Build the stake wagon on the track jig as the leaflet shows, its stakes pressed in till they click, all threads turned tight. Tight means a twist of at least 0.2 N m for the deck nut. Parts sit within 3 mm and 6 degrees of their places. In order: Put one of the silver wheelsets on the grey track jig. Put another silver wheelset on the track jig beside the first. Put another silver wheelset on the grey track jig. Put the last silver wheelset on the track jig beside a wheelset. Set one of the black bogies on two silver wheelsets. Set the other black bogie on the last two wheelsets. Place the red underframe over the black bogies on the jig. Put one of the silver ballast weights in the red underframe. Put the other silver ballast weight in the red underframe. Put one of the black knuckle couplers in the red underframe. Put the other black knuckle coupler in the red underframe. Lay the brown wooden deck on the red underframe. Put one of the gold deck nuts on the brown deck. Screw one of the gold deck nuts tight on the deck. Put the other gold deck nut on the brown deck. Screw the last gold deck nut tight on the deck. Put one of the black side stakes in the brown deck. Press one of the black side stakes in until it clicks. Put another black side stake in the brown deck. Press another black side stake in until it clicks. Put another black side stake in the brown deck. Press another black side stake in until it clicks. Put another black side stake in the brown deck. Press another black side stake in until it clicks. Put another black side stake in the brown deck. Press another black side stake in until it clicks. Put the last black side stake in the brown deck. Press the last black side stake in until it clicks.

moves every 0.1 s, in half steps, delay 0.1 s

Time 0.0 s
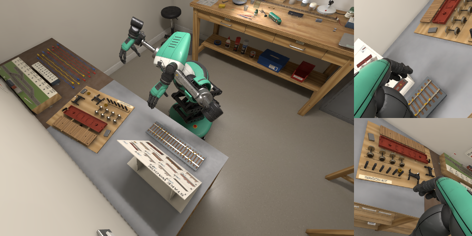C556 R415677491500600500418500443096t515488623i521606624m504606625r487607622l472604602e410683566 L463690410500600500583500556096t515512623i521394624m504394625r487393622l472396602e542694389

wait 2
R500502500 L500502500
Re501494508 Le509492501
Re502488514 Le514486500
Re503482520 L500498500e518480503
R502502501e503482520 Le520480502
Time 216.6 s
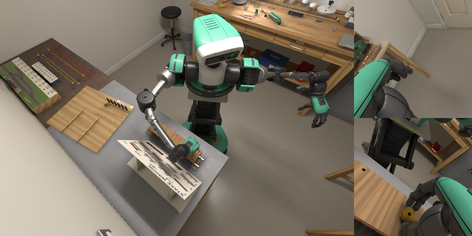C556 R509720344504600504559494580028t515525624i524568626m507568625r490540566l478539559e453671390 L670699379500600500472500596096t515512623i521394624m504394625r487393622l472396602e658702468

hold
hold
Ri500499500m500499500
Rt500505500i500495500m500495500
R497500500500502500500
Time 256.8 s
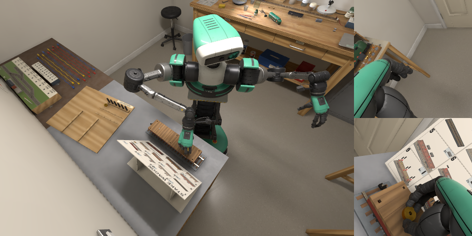C556 R508722346499600495481494402018t515531624i524565625m506564625r490540564l479539558e439647407 L669699379500600500472500596096t515512623i521394624m504394625r487393622l472396602e658703468

R501498498500530500500r500500497e528490478
R502498497500534500500r500500497l500500498
R501498498500530500500t505527489i498486496m500488495r500500497l500500498
R501498498500518500500t506529488m499486494l500500498
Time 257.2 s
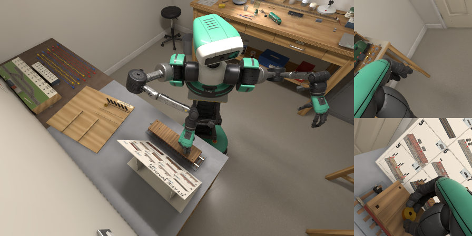C556 R508722345498600495462495408017t514531624i523564625m506563625r490540560l479539554e443646404 L669698379500600500472500596096t515512623i521394624m504394625r487393622l472396602e658703468

Rt505524491i498489497m499488495r500501497l500501498
Rt506522492i498490497m499489495
Rt506523491l500501499
Rt506524491i498489496m500488495r500501499l500501499
Rt506525490l500501499
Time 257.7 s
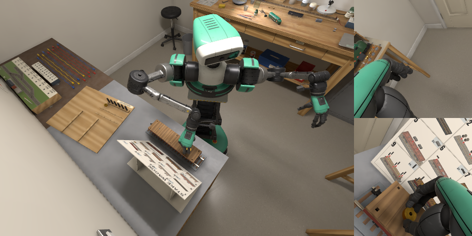C556 R508722345498600495458495410017t514531624i523564625m505563625r490541557l479540552e445646402 L669698379500600500472500596096t515512623i521394624m504394625r487393622l472396602e658703468

Rt506524491r499502499l500501499
R497498500
hold
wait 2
R500500500500514500500
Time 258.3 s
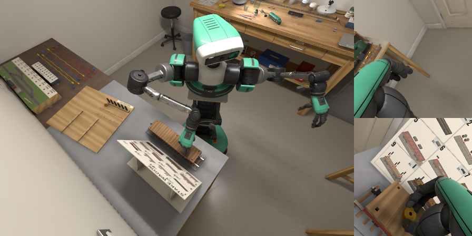C556 R508722345498600495458495409017t515531624i523564625m506563625r490543556l478542551e445646402 L670699379500600500472500596096t515512623i521394624m504394625r487393622l472396602e658703468

R500500500500524500500
R500500500500522500500
hold
hold
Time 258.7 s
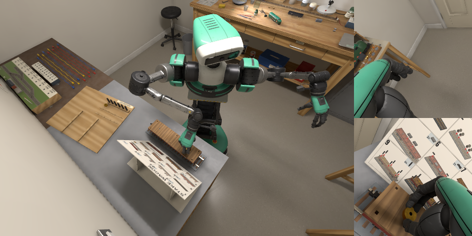C556 R508722345497600495449495414017t514532624i523564625m506564625r490543556l478542551e447646400 L669699379500600500472500596096t515512623i521394624m504394625r487393622l472396602e658703468

hold
hold
R499498502500506500500
R499498502499510502500e513492495
R499500502499510502500
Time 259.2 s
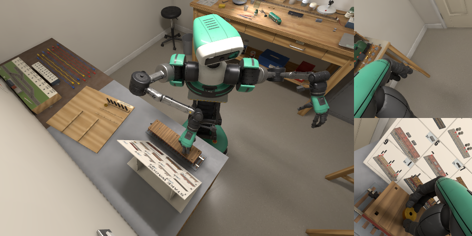C556 R508722345497600495447495416017t514532624i523564625m506564625r490543556l478542551e448646400 L670699379500600500472500596096t515512623i521394624m504394625r487393622l472396602e658703468

Rt508524491
hold
hold
R500498500500506500500
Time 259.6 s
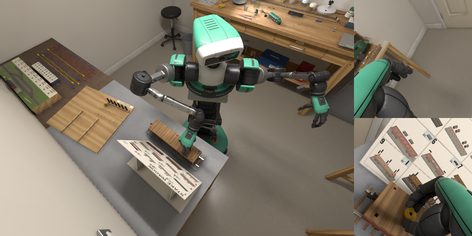C556 R508722345496600495443494418017t514532624i523564625m506564625r490543556l478542551e449645399 L670699379500600500472500596096t515512623i521394624m504394625r487393622l472396602e658703468

R502498501500510500500
R502500501500510500500
hold
hold
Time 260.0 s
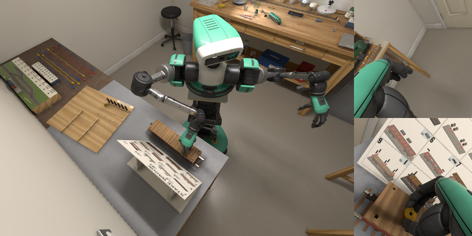C556 R508722345496600495440494420017t515532624i523564625m506564625r490543556l478542551e450645398 L669699379500600500472500596096t515512623i521394624m504394625r487393622l472396602e658703468

R499498502t505518494i499491497m500490496
Rt502506498i500497499m500497499
Rt500499500i500501500m500501500
Rt500499500i499501500
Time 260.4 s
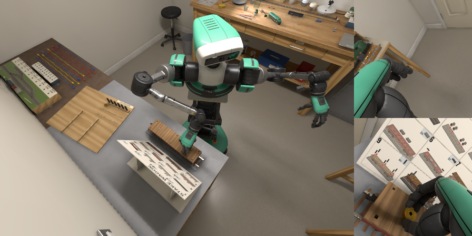C556 R508722345496600495440494421018t515531624i524564625m506564626r490543556l478542551e451645398 L669699379500600500472500596096t515512623i521394624m504394625r487393622l472396602e658703468

Rt500498500i499502500m500501500
Rt500498500i499502500m500502500
Rt500494500i500505500m500505500r500499501l500499501
Rt500493500i500508500m500506499r500499502
Ri500505500m500504499r500498506l500499504
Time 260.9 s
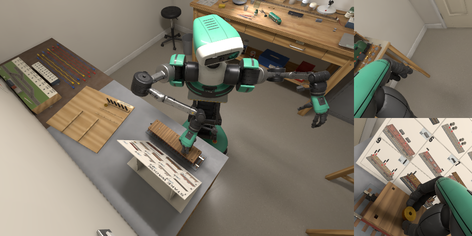C556 R508722345496600495439494421026t514527624i523568625m506568626r490543556l478541551e451645398 L669699379500600500472500596096t515512623i521394624m504394625r487393622l472396602e658703468

R500500500i500501500r500499504
R500498500i500498500l501499506
R500486500r500498503l501500503
R494470501500496500500l500500502
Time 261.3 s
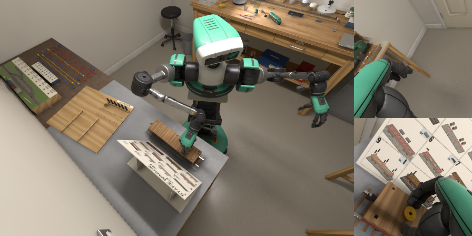C556 R508722345496600495439494421035t514522624i523573625m506572625r490541561l478540555e451645398 L669699379500600500472500596096t515512623i521394624m504394625r487393622l472396602e658703468

R476464503500482500500r500499503l500500502
R454468507500464500500
R432480511500448500500e401510592
R419490514500438500500r500501501
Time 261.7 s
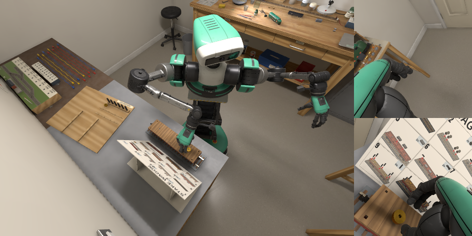C556 R504716345496600495449494414035t514522624i523572625m506572625r490539564l478540559e443644404 L670699379500600500472500596096t515512623i521394624m504394625r487393622l472396602e658703468

R416498515500434500500r500501501l501499501
R418500513500434500500r500501501
R416500512500434500500
R413500512500434500500
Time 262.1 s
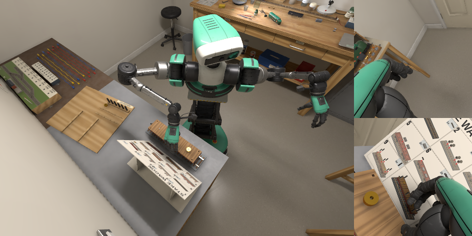C556 R490715348499600494485494401035t514522624i523572625m506572625r490540565l479539560e424653428 L669698379500600500472500596096t515512623i521394624m504394625r487393622l472396602e658703468

R413500512500434500500
R416502512500436500500
R428500508500444500500
R444500507500456500500
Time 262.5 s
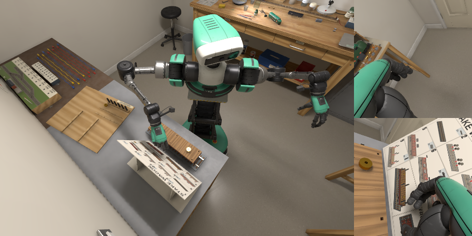C556 R473715350502600495529494405035t514522624i523571625m506572625r490540566l479539560e416666447 L669698379500600500472500596096t515512623i521394624m504394625r487393622l472396602e658703468

R465500505500470500500
R480500503499482502500
R492500501
hold
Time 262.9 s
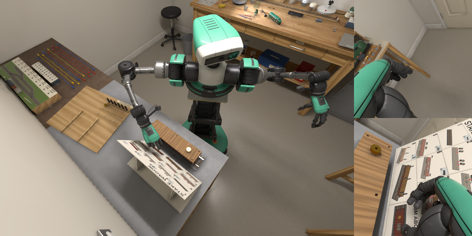C556 R463715351504600495555494417035t514522624i523571625m506572625r490540566l479539560e416669451 L669698379500600500472500596096t515512623i521394624m504394625r487393622l472396602e658703468

hold
hold
B500498495
B500491482
B499482464
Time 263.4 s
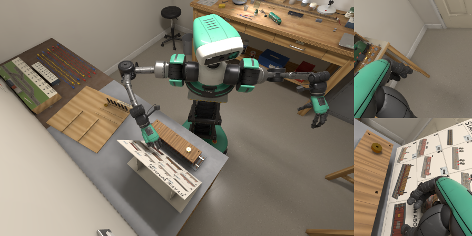C556 R461715352503600495555494417035t514522624i523571625m506572625r490540566l479539560e415669452 L669699378500600500473500596096t515512623i521394624m504394625r487393622l472396602e658703468

R493500500501500498500 B499474447
B498469437
B499468435
R500500503 B498471441
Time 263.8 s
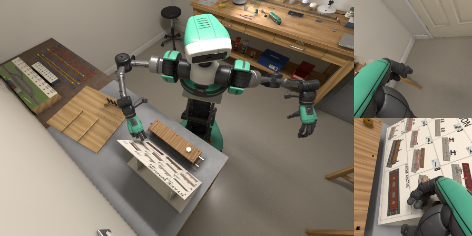C556 R440715365503600495544494410035t514522624i523571625m506572625r490540566l479539560e407669470 L649699365500600500485500599096t515512623i521394624m504394625r487393622l472396602e649703455

B499478453
B499487472
B501493484
B502490480
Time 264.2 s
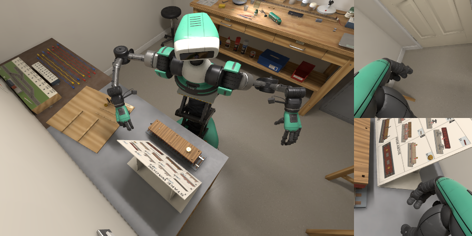C556 R418715383503600494532494405035t514522624i523571625m506572625r490540566l479539560e400669491 L625698355501600500498501600096t515512623i521394624m504394625r487393622l472396602e639703443

B505482463
B506474447
R488504504 B507470438
B506468436
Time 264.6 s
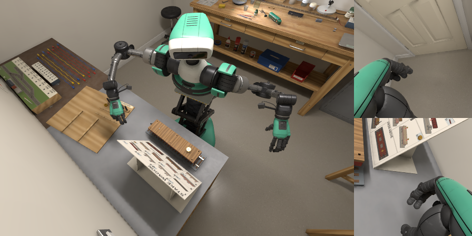C556 R403715396501600495521494402035t514522624i523571625m506572625r490540566l479539560e397669503 L606699345500600500509500600096t515512623i521394624m504394625r487393622l472396602e630703435

B506472442
B505478455
B503488473
hold
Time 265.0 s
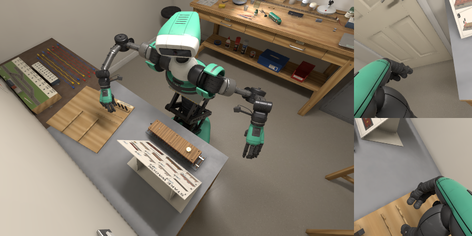C556 R384715418501600494507494400035t514522624i523571625m506572625r490540566l479539560e394669526 L576698338500600499524500597096t515512623i521394624m504394625r487393622l472396602e613703422

hold
hold
hold
hold
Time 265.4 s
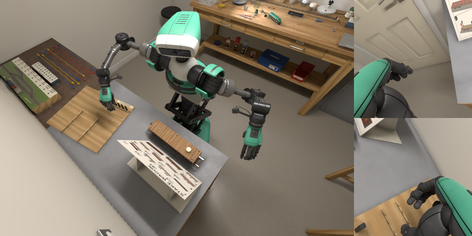C556 R384715419501600494506494400035t514522624i523571625m506572625r490540566l479539560e394669529 L576699337500600500525500597096t515512623i521394624m504394625r487393622l472396602e611703420

R490500508500492500500
R482500515500482500500
R468502524500468500500
R456506535500458500500
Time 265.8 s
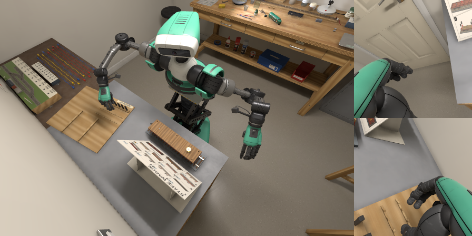C556 R381715421501600494514494401035t514522624i523571625m506572625r490540566l479539560e394669529 L575699337500600500524500597096t515512623i521394624m504394625r487393622l472396602e611703420

R443510543500446500500
R435516547500438500500
R433522551500434500500
R433528551500434500500
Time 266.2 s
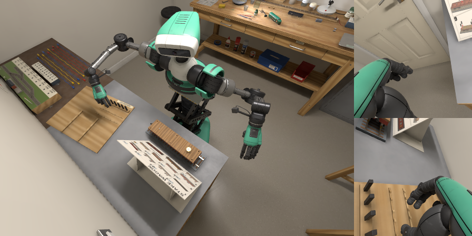C556 R371717428503600494544494411035t514522624i523571625m506572625r490540566l479539560e392669526 L575698338500600500524500597096t515512623i521394624m504394625r487393622l472396602e611703420

R433538551500434500500
R434550549500436500500
R448558539503448500500
R464560526502464501500
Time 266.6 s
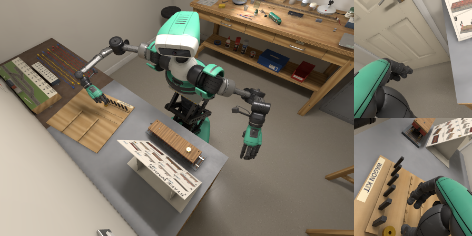C556 R358724438505600494578492439035t514522624i523571625m506572625r490540566l479539560e388668515 L575698337500600500524500597096t515512623i521394624m504394625r487393622l472396602e611703420

R482546515502480501500
R491528509
hold
R499504502502500501500
